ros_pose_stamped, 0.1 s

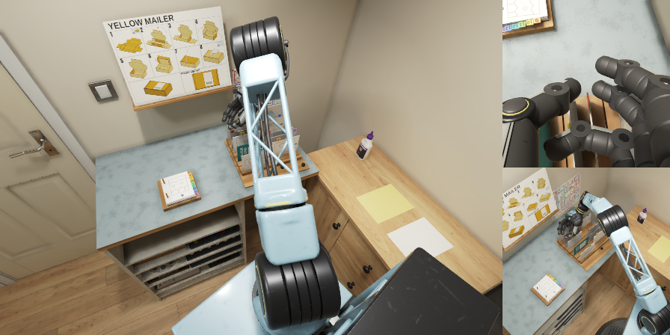R 749 -337 187, 26 62 -74, 88 -47 -8, 12, tips 0 -18 176, 30 19 178, 0 17 178, -30 -25 119. Camera 1 154 906, 51 -41 -76, -63 -78 0
pose: {position: {x: 0.7489, y: -0.3369, z: 0.1867}, orientation: {x: -0.807, y: -0.468, z: -0.289, w: 0.215}}
gripper: {position: 0.0120}
thumb: {thumb_x: 0.0000, thumb_y: -0.0183, thumb_z: 0.1757}
index: {index_x: 0.0303, index_y: 0.0187, index_z: 0.1782}
middle: {middle_x: 0.0000, middle_y: 0.0170, middle_z: 0.1779}
ring: {ring_x: -0.0303, ring_y: -0.0251, ring_z: 0.1190}

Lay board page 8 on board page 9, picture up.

pose: {position: {x: 0.7480, y: -0.3443, z: 0.1762}, orientation: {x: -0.772, y: -0.532, z: -0.282, w: 0.202}}
thumb: {thumb_x: 0.0000, thumb_y: -0.0184, thumb_z: 0.1756}
index: {index_x: 0.0303, index_y: 0.0184, index_z: 0.1781}
middle: {middle_x: 0.0000, middle_y: 0.0160, middle_z: 0.1771}
ring: {ring_x: -0.0303, ring_y: -0.0254, ring_z: 0.1195}
